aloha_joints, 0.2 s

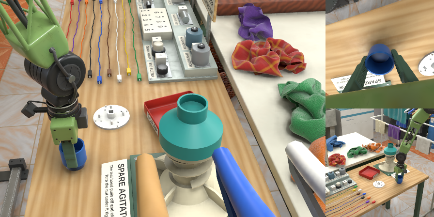R joints -9 36 126 1 17 39, 679 102 34, 0 0 -100, 51 86 0, 57. Torso joints 530. Camera 480 -495 665, 47 61 -64, 79 -61 1
[-0.162, 0.631, 2.206, 0.009, 0.304, 0.683, 0.55, 0.530]

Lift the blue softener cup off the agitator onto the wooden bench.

[-0.162, 0.631, 2.206, 0.009, 0.304, 0.683, 0.70, 0.530]
